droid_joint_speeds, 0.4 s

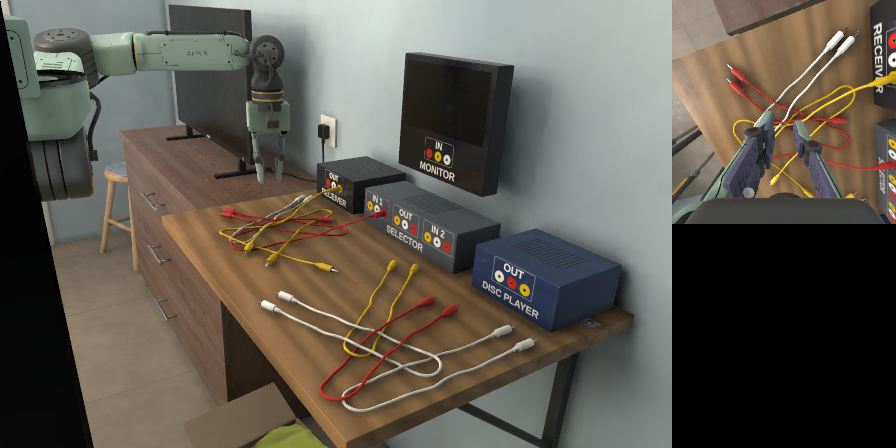R joints -79 104 86 103 -105 -91 -94, 667 215 113, 0 0 -100, 93 -36 0, 24. Torso joints 618. Base. Camera 148 -783 458, 53 76 -38, 83 -56 2

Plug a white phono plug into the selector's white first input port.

[0.52, -0.12, 0.10, -0.99, 0.15, -0.12, 1.61, 0.80, 0.002, 0.000, 0.000, 0.000]
